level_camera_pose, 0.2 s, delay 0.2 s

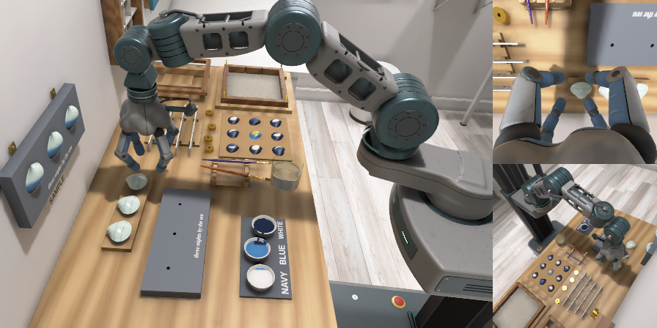R -175 584 695, 1 100 0, -70 1 -71, 57, tips 0 -38 157, 38 0 157, 0 38 157, -38 0 157. Base. Camera 670, 5 64 76, 100 -8 0
R456646424501600500430501429057t500500500i500500500m500500500r500500500 B500500500

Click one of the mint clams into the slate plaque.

R451648422500600500427500432058t500499500
